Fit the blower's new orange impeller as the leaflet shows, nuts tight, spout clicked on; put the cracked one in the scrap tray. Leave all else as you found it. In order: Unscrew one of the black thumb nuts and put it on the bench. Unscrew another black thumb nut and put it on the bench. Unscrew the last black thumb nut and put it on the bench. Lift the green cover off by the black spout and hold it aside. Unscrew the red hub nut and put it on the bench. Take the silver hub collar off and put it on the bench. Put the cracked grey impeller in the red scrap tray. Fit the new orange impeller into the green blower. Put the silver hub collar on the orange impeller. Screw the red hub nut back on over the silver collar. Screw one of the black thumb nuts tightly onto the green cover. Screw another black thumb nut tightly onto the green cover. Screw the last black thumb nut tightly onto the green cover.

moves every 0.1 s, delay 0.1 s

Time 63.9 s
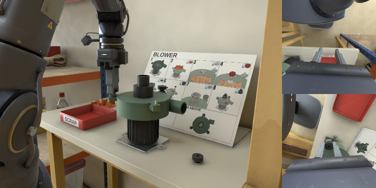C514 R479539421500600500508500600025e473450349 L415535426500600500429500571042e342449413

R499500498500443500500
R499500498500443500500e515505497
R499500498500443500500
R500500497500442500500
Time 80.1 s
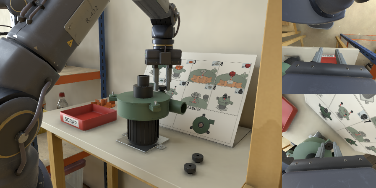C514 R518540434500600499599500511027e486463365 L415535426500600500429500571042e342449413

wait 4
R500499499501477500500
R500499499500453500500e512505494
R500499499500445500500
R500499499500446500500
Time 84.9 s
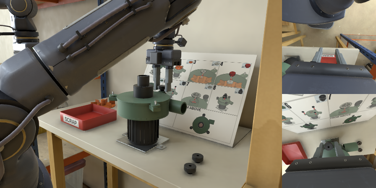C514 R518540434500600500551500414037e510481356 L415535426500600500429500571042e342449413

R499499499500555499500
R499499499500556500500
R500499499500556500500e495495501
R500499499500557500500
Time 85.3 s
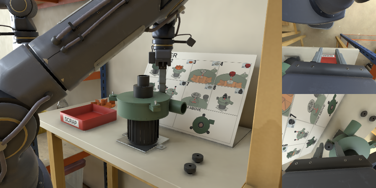C514 R518540434500600500470500405037e507477357 L415535426500600500429500571042e342449413

R499499499500555500500
R499499500500556500500
R499499499500556500500
R500499499501555500500
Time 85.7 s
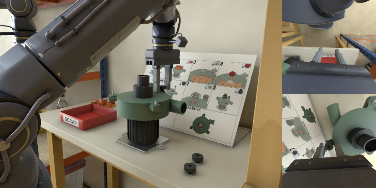C514 R518540434500600500408500460037e504473358 L415535426500600500429500571042e342449413

R500499499500555500500e493494502
R499499499500555500500
R499499499500556500500
R499499499500556500500
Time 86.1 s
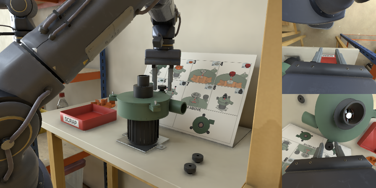C514 R518540434500600500409500541037e500470358 L415535426500600500429500571042e342449413

R500499500500555500500e493496504
R500499499500556500500
R500499499500555500500
R499499499500555500500
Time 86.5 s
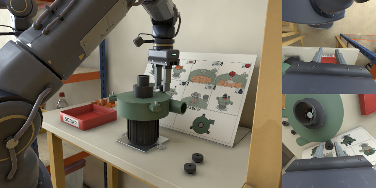C514 R518540434500600500470500595037e496467360 L415535426500600500429500571042e342449413

R499499500500556500500
R499500499500555500500
R500500499500556500500e493496503
R500499499500555500500
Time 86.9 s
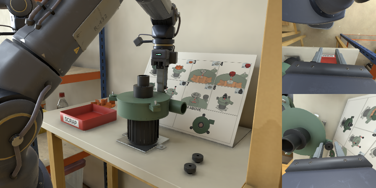C514 R518540434500600500552500586037e492465362 L415535426500600500429500571042e342449413

R500499499500556499500
R499499499500556499500
R499499499500552500463
R500499499501532500500
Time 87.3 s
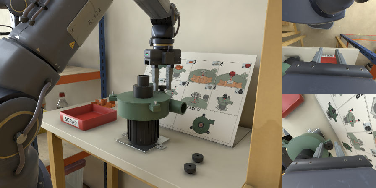C514 R518540434500600500598500520037e487463364 L415535426500600500429500571042e343449413

R500500499501511500500
R500500499
hold
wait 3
R500500499500476500500
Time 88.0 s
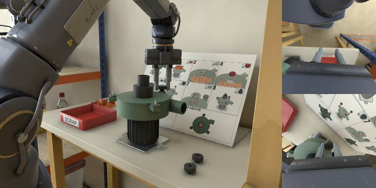C514 R518540434500600500599500510027e487462364 L415535426500600500429500571042e343449413

R500499499500453500500e511506495
R500500499500446500500
R500500499500445500500
R500500499500443500500
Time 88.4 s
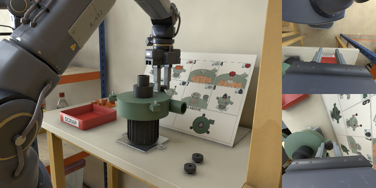C514 R518540434500600500573500569027e491465362 L415535426500600500429500571042e342450413

R500500499500443500500
R500499499500443500500
R500499499500445500500e512506496
R500500499500445500500
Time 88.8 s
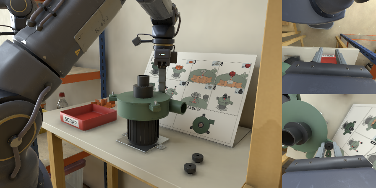C514 R518540434500600500495500600027e495467360 L415535426500600500429500571042e342449413

R500500499500445500500
R500500499500446500500
R500500499500446500500
R500500499500444500500e511509496
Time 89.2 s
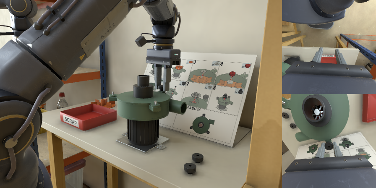C514 R518540434500600500423500564027e499469359 L415535426500600500429500571042e342449413

R500499499500444500500
R500500499500445500500
R500500499500444500500
R500500499500443500500
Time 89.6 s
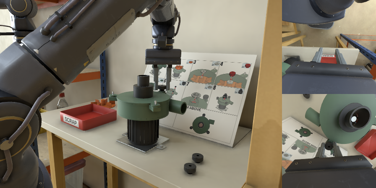C514 R518540434500600500401500484027e503473358 L415535426500600500429500571042e342449413

R500500499500445500500e510510497
R500500499500445500500
R500499499500444500500
R500500499500443500500
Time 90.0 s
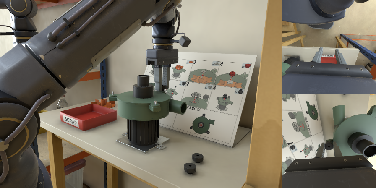C514 R518540434500600500446500416027e507476357 L415535426500600500429500571042e342449413

R500500499500443500500
R500500499500445500500e508511499
R500500499500445500500
R500500499500444500500
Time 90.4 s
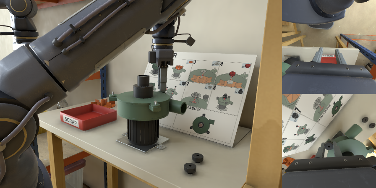C514 R518540434500600500528500404027e510480356 L415535426500600500429500570042e342450413

R500500499500449500510
R500500499500467500500
hold
hold
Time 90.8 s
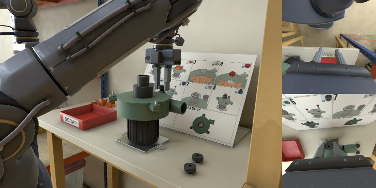C514 R518540434500600500578500437027e511482356 L415535426500600500429500571042e342450413

hold
R499499499500500500500
hold
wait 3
R499498500
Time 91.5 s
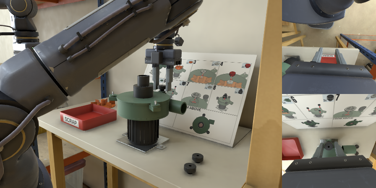C514 R518540434500600500578500437037e511482356 L415535426500600500429500571042e342450413

hold
hold
hold
R499500499500523500500e500499500
R499500499500547500500
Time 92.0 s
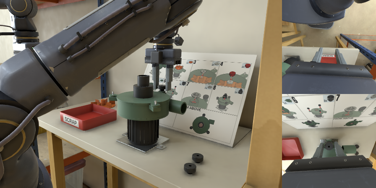C514 R518540434500600500575500434037e511482356 L415535426500600500429500571042e342449413

R499499499500556500500
R499499499500555500500
R500499499500555500500e494493501
R500499499500555500500
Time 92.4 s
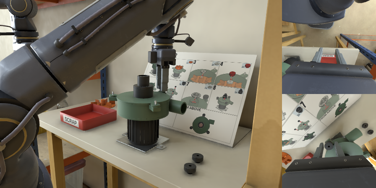C514 R518540434500600500501500400037e508478356 L415535426500600500429500571042e342449413

R499499499500556500500
R499499500500556500500
R499499500500556500500e493494502
R500499499500555500500
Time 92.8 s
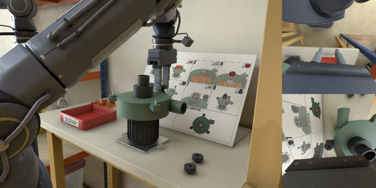C514 R518540434500600500426500433037e505474357 L415535426500600500429500571042e342449413

R500499499500555500500
R499499499500555500500
R499499499500555500500
R499499499500556500500e493495502
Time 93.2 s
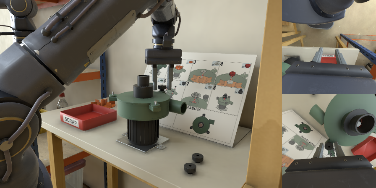C514 R518540434500600500401500510037e500470358 L415535426500600500429500571042e342449413

R499499499500556500500
R500499499500556500500
R500499499500556500500
R499499499500555500500
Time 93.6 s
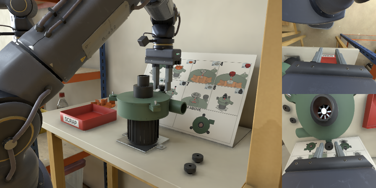C514 R518540434500600500443500582037e497468360 L415535426500600500429500571042e342450413

R499499499500555500500
R499499500500555500500e493496503
R500500500500556500500
R500500499500556500500
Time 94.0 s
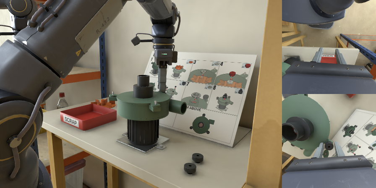C514 R518540434500600500522500598037e493466361 L415535426500600500429500571042e342449413

R499499499500557499500
R499499499500555499500
R499499499501555500500
R500499499501552500463
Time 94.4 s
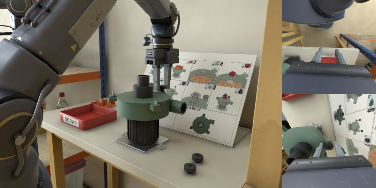C514 R518540434500600500588500547037e488463364 L415535426500600500429500571042e342449413

R500499499500532500500e497499502
R499500499500511500500
R500500499
R499499499
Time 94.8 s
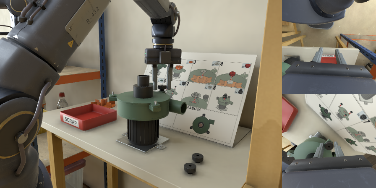C514 R518540434500600500600500510027e487463364 L415535426500600500429500571042e342449413

hold
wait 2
R499499499500476500500
R499499499500453500500
R499499499500446500500
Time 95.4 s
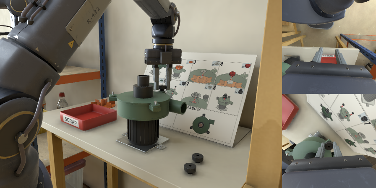C514 R518540434500600500594500534027e489463363 L415535426500600500429500571042e342449413

R499499499500444500500
R499499499500444500500
R499499499500444500500e512507496
R499499499500445500500
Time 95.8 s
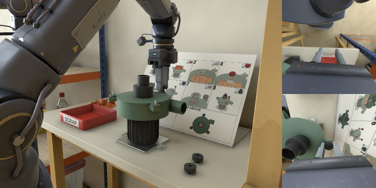C514 R518540434500600500537500593027e493465361 L415535426500600500429500571042e342449413

R499499499500444500500
R499499499500445500500
R499499499500445500500
R499499499500444500500e511508497
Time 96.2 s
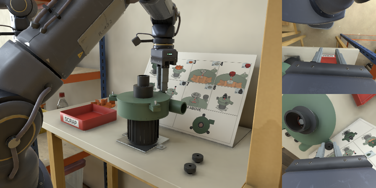C514 R518540434500600500456500590027e497468359 L415535426500600500429500571042e342449413

R499499499500443500500
R499499499500444500500
R499499499500445500500
R499499499500444500500
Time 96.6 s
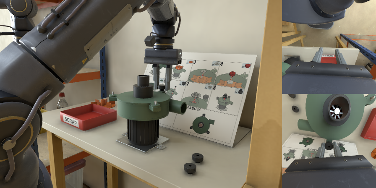C514 R518540434500600500403500526027e501471358 L415535426500600500429500571042e342449413

R499499499500444500500e511509498
R499499499500445500500
R499499499500444500500
R499499499500444500500
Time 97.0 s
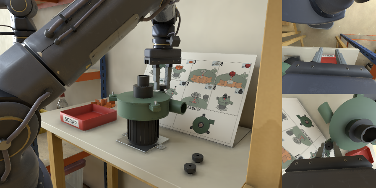C514 R518540434500600500417500444027e505474357 L415535426500600500429500571042e342449413

R499499499500445500500
R499499499500444500500e509511499
R499499499500443500500
R499499499500445500500
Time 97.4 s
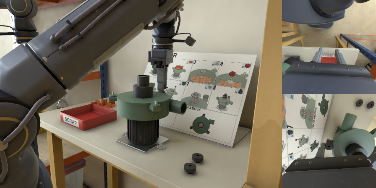C514 R518540434500600500486500401027e508478356 L415535426500600500429500571042e342449413

R499499499500444500500
R499499499500444500500
R499499499500449500510e507511500
R499499499500468500500
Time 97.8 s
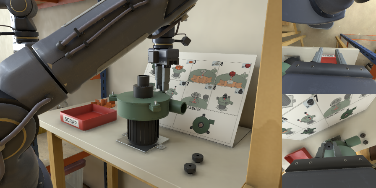C514 R518539434500600500564500424027e511482356 L415535426500600500429500571042e342449413

hold
hold
R500500499500500500500
hold
hold
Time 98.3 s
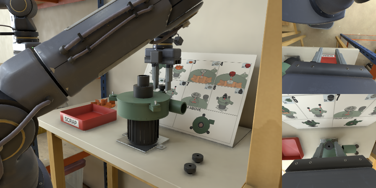C514 R518539434500600500578500437037e511482356 L415535426500600500429500571042e342450413

hold
R499499500500524500500
R499499500500548500500
R500499499500555500500
R500499499501556500500e495492500
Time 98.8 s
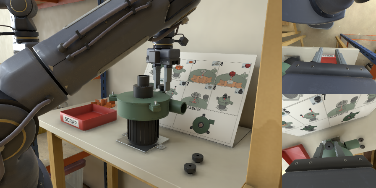C514 R518540434500600500542500409037e509480356 L415535426500600500429500571042e342450413

R499499499500556500500
R499499499500557500500
R499499499500557500500
R500499499500556500500e494494502
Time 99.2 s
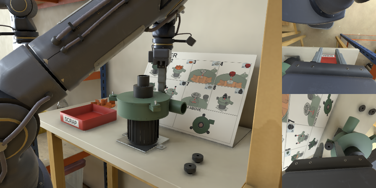C514 R518539434500600500458500409037e506475357 L415535426500600500429500571042e342449413

R500499499500556500500
R500499499500556500500
R499499499500557500500
R499499500500557500500
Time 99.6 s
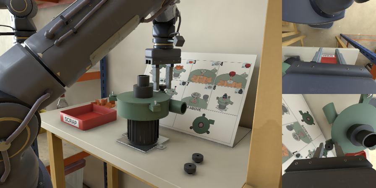C514 R518539434500600500404500471037e503472357 L415535426500600500429500571042e342449413

R499499500500556500500e493495503
R499499499500555500500
R500499499500557500500
R500499499500556500500
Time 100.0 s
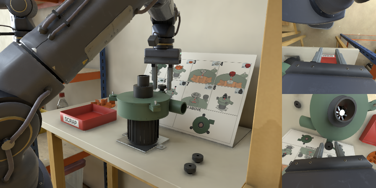C514 R518539434500600500416500554037e499469359 L415535426500600500429500571042e342449413

R499499499500556500500
R499499499500556500500
R499499499500556500500e493496503
R500500499500557500500
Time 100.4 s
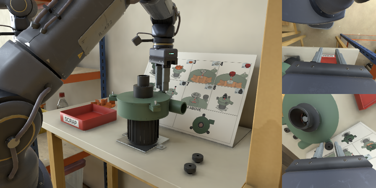C514 R518539434500600500486500599037e495466360 L415535426500600500429500571042e342449413

R500500499500557500500
R500499499500552500463
R499499499500532500500
R499499499500510499500
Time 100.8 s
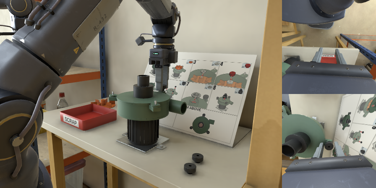C514 R518539434500600500560500580037e491465362 L415535426500600500429500571042e342449413

hold
hold
hold
hold
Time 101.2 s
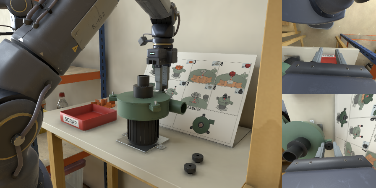C514 R518539434500600500563500578027e491464362 L415535426500600500429500571042e342449413

hold
R499499499500476500500
R499499499500453500500
R499499499500445501500e513507496
R499499499500443500500
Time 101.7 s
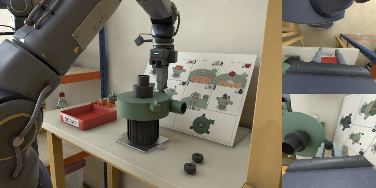C514 R518539434501600500523500597027e494466361 L415535426500600500429500571042e342449413

R499499499500443500500
R499499499500444500500
R499499499500443500500
R499499499499443500500e512510498
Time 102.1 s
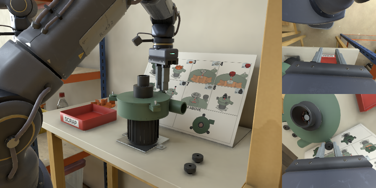C514 R518539434500600500441500581027e498468359 L415535426500600500429500571042e342449413

R499499499500443500500
R499499499500443500500
R499499499500443500500
R499499499500443500500
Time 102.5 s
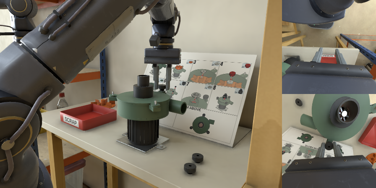C514 R518539434500600500400500508027e502472357 L415535426500600500429500571042e342449413

R499499499500444500500
R499499499500443500500
R499499499500443500500e510511499
R499499499500444500500
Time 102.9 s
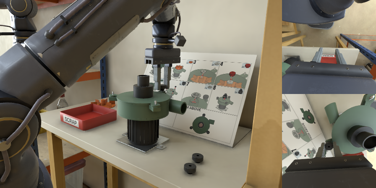C514 R518539434500600500428500430027e506475357 L415535426500600500429500571042e342449413

R499499499500443500500
R499499499500444500500
R499499499500443500500
R499499499500445500500e508511500
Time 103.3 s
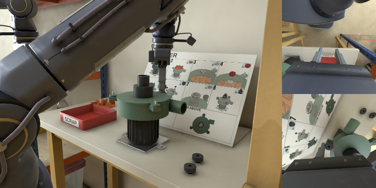C514 R518539434500600500507500400027e509479356 L415535426500600500429500571042e342449413

R499499499500444500500
R499499499500448500510
R499499499500468500500
R499499499500489500500
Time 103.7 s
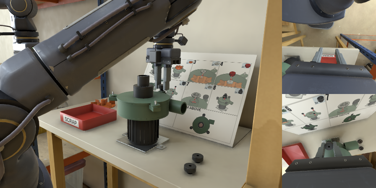C514 R518539434500600500575500434027e511482356 L415535426500600500429500571042e342450413

hold
R500500499
hold
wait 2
R499499499500524500500
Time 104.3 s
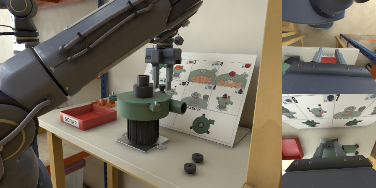C514 R518539434500600500577500437037e511482356 L415535426500600500429500571042e342449413

R499499499500547500500e496494500
R499499499501556499500
R500499500500556499500
R500499500500557500500
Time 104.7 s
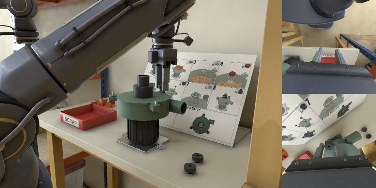C514 R518539434500600500511500401037e509478356 L415535426500600500429500571042e342449413

R500499500501556500500e495494501
R499499498500557500500
R499499498500557500500
R499499500500557500500
